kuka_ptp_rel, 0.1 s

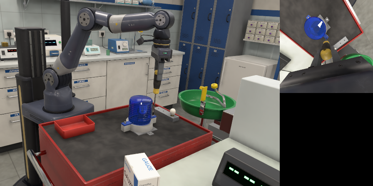R joints -11 39 41 0 99 142, 594 105 1106, -1 0 -100, -75 66 1, 31. Torso joints 451. Camera 1087 -727 1358, -54 78 -33, 81 59 7

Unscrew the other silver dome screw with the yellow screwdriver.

PTP_REL {A1 -0.15, A2 -0.27, A3 0.51, A4 -0.16, A5 -0.33, A6 -12.10}
GRIP(21.5)
